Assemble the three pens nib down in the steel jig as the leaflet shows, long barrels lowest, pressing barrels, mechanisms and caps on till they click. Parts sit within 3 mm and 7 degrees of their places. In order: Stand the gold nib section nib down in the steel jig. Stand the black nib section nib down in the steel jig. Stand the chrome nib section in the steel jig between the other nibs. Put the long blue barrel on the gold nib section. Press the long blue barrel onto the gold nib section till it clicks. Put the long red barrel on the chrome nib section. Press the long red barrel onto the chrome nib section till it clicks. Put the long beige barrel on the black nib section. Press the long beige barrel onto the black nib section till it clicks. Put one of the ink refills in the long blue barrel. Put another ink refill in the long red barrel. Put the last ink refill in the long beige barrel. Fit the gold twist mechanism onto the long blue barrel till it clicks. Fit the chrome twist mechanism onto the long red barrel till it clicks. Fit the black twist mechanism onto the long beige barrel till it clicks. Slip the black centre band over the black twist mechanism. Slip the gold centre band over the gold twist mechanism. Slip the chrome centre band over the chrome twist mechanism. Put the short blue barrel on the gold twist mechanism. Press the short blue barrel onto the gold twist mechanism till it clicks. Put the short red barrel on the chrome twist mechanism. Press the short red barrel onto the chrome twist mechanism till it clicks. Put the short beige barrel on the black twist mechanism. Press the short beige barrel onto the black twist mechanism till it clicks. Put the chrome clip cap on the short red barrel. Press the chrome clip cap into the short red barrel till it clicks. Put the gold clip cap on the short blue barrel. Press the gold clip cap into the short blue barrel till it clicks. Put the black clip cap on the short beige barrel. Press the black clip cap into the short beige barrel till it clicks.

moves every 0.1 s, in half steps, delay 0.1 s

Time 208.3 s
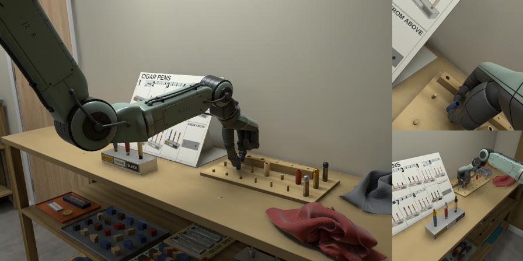C515 R527594513504600505560494579004t520539649i521573650m508552590r487548580e445542428

Rt500504500i501496500
Rt500504500
Rt500503499i500495499m500500499r500500499
Rt501509497i501490496m500500496r500500496
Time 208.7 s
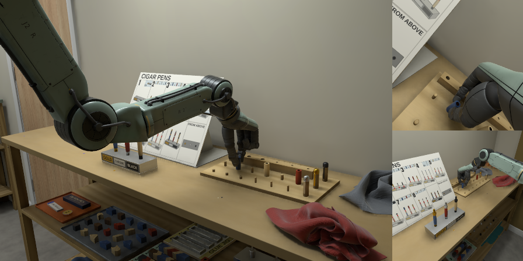C515 R527594513504600505560494579002t520541649i521571651m508552590r487548580e445542428

Rt501512496i502487495
R500498500m500500496r500500496
R500486500t501514496i502486496m500500496r500500497
R500470500t502515495m500500496r500500497
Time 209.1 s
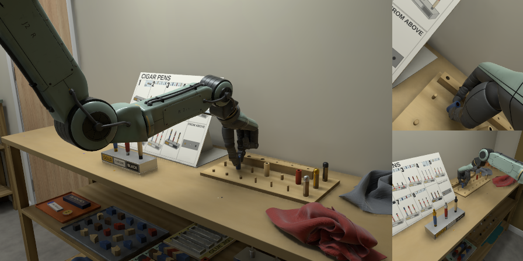C515 R527592513504600505560494579001t519541648i522569650m508553585r487548575e445542428

R493458501m500500496r500500497
R483452506t502514496m500500496r500501497
R462454513t502512496i502487495m500500496r500501497
R442458521t502511497i502488496m500500497r500501497
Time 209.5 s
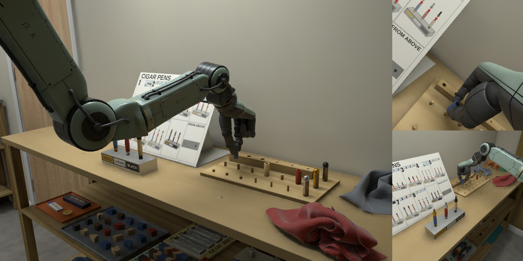C515 R523582514504600505560494579000t519542648i521570650m508553579r487549571e443543428

R424466525m500501497r500501497
R409472531
R404474534i502489496m500501498r499501498
R404474534
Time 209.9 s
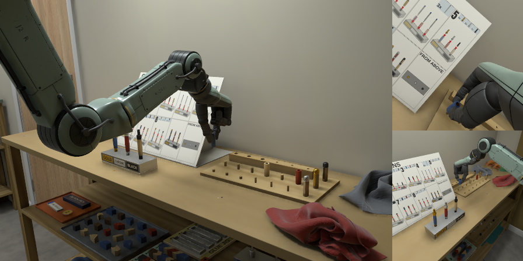C515 R504575521504600505561494579001t519541648i522569650m508554576r487550568e434545428

R405474532
R404474534
R404474534t503513496i502488496r500501500
R404476534
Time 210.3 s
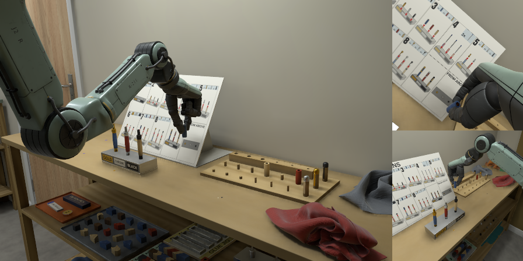C515 R482569528504600505561494579001t519541648i522569650m508554576r486551567e427546428

R404476534
R404474534t503514496
R404472534501500501500
R404474534
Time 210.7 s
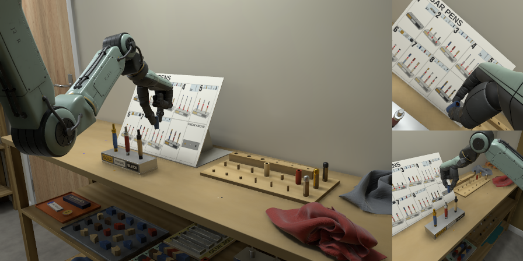C515 R461564536504600505561493579001t520542648i522569650m508554576r486552567e421546432

R404474534t502513496
R404472534
R408476532
R415480528
